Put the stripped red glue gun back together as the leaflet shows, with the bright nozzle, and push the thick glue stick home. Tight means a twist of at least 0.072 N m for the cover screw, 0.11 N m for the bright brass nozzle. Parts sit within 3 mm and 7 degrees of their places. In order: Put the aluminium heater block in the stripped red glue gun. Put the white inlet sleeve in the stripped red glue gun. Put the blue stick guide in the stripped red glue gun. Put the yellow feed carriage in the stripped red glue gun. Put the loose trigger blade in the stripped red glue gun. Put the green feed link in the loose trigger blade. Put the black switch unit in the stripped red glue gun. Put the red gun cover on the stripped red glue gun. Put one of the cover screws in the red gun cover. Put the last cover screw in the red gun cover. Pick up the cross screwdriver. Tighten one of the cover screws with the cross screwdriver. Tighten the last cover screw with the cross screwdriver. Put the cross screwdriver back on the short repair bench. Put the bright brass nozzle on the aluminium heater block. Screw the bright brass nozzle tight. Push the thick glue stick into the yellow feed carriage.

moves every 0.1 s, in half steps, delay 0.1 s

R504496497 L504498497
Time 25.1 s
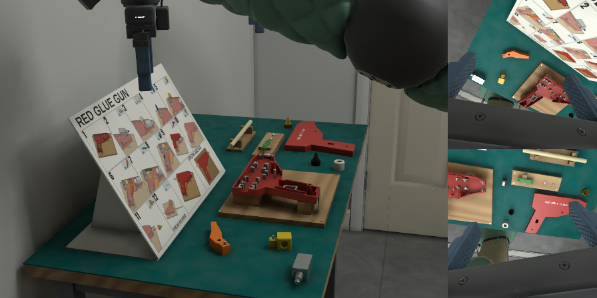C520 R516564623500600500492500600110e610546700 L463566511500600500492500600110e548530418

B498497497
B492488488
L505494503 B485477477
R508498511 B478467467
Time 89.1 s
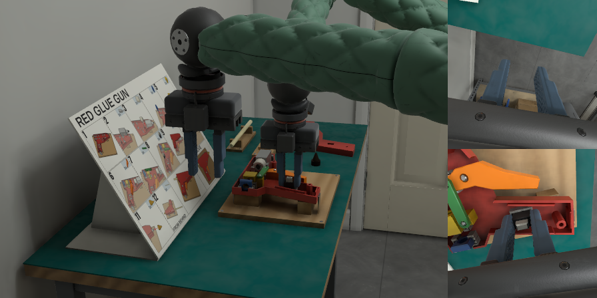C520 R529632545501600500595500470021e571535657 L489597479500600500596500471032e588544400

R502498500498500500507
hold
R502498502
R503486504
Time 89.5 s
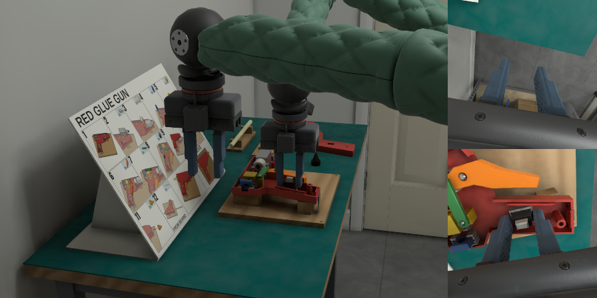C520 R529632544501600500595499470028e571536657 L488597479500600500596500471032e588544400

R503466504
R506458513500498500500
R514464532500492500500
R523476565500480500540e522502557
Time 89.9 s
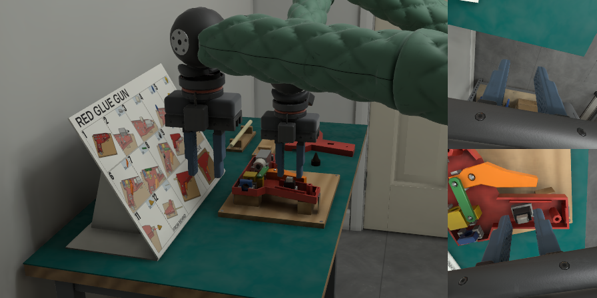C520 R529626546501600500596499471028e572534659 L489597479500600500596500471032e588544400

R535488598500462500540e531512588
R543498621500450500540e539528611
R548506626500444500531e544540616
R548510626500440500500e552544617
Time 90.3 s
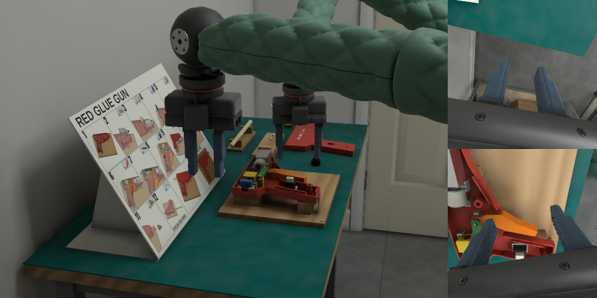C520 R537625567500600500600500500078e581535677 L489596479500600500596500471032e588544400

R545512624500440500500e558546612
R546514628502440500500e566550613
R546516630502440500500e574554611
R546516626502442500500e578554602
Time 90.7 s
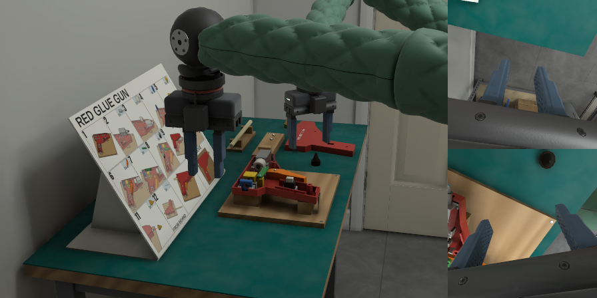C520 R546628594500600500590500543080e595543704 L489597479500600500596500471032e588544400

R545518624500442500500e588556599
R546522626500442500500e595560593
R542524619502446500500e593558582
R537526599502456500500e580552565
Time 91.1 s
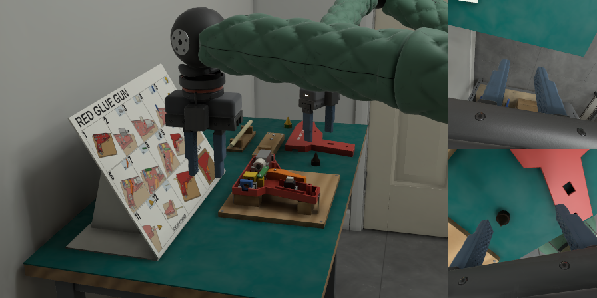C520 R555632620500600499564501577080e616554726 L489596479500600500596500471032e588544400

R526526569500474500500e551540538
R512520536
R505510515502498500500
R503502506
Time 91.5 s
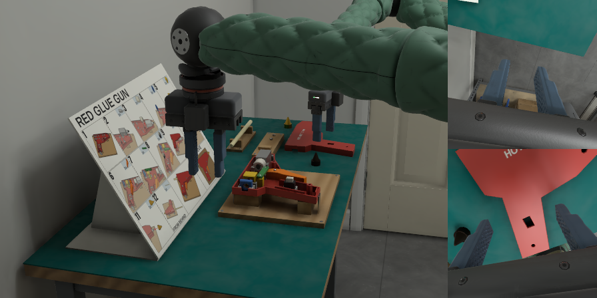C520 R560638633500600499551501586080e630563736 L489596479500600500596500471032e588544400

hold
hold
hold
R504510499500500500482
R504524499
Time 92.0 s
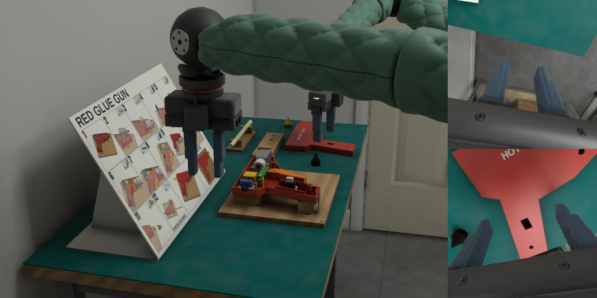C520 R560638633500600500551500586080e630563737 L489596479500600500596500471032e588544400

R504530501
R502526502
R502516500
R502506500
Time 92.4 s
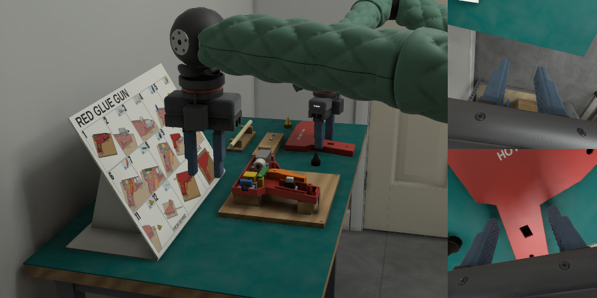C520 R560644633500600500551500586062e629566737 L488597479500600500596500471032e588544400

hold
R502498502500500500476
hold
hold
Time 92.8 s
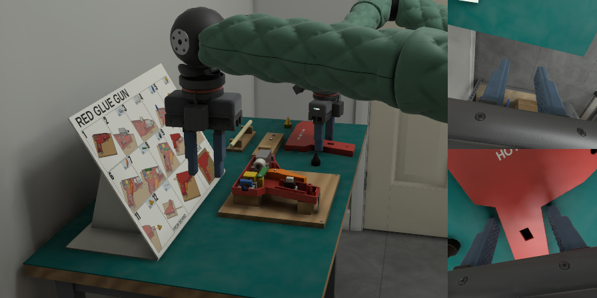C520 R560645633500600500551500586060e629566737 L489596479500600500596500471032e588544400

hold
hold
hold
R502478500
R502458498e499482496
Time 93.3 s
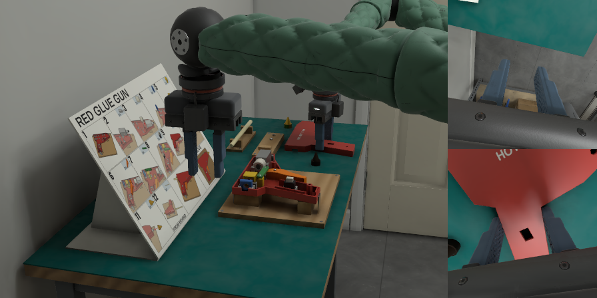C520 R560644633500600500551500586048e629566737 L488597479500600500596500471032e588544400

R496444487e487472486
R487442470e469466475
R472444440e438460456
R459448414e412456436
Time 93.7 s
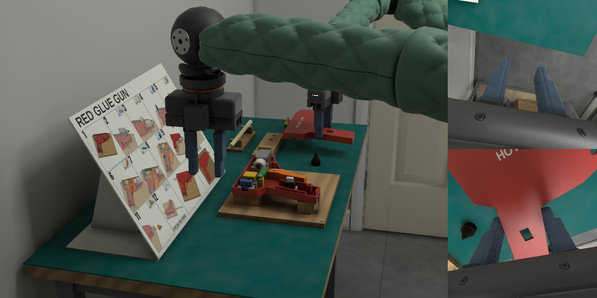C520 R558634629500600500551500586048e627561735 L489596479500600500596500471032e588545400

R454456396e397456422
R455464392e400462415
R455468390e401466409
R457472390e407472406
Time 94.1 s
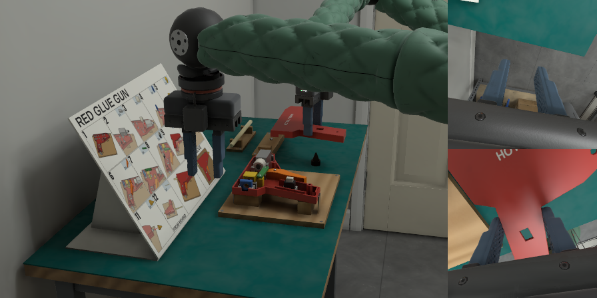C520 R548625607501600501551499586048e609551719 L488597479500600500596500471032e588544400

R457476388e410474402
R457480390e416482401
R457482388e417488396
R459486387e423494395
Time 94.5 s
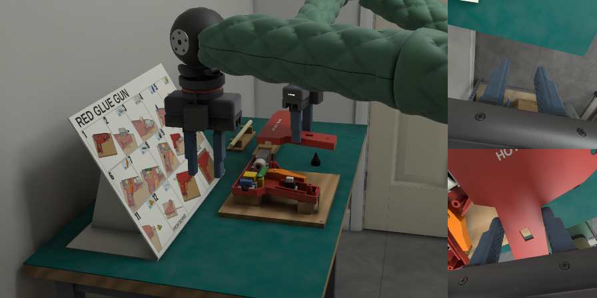C520 R539621583501600501551499586048e591544699 L488597479500600500596500471032e588544400

R459490387e429496392
R459494389e433504392
R463500399e440510399
R469510412e448516409
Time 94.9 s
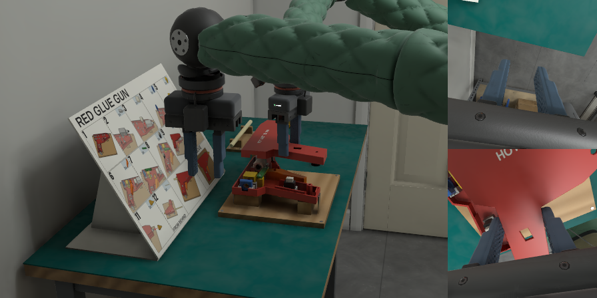C520 R529620559501600501551499586048e577542677 L488597479500600500596500471032e588544400

R477516439e461520436
R488518466e473522460
R498512488e484518480
R502504498e490514488
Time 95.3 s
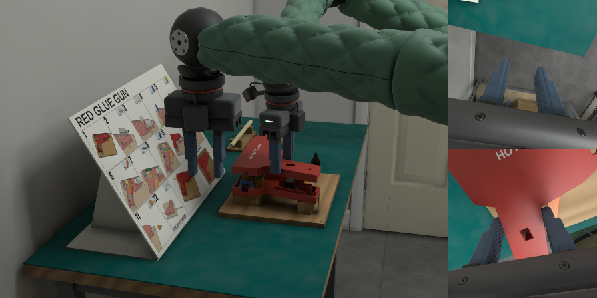C520 R525624547500600500551500586048e569543664 L488597479500600500596500471032e588544400

Re492510491
R500498502
hold
hold
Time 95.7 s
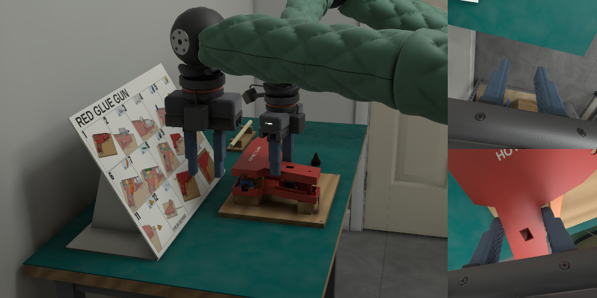C520 R525624547500600500551500586048e569544663 L489596479500600500596500471032e588544400

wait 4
R503496504
hold
R502496502
hold
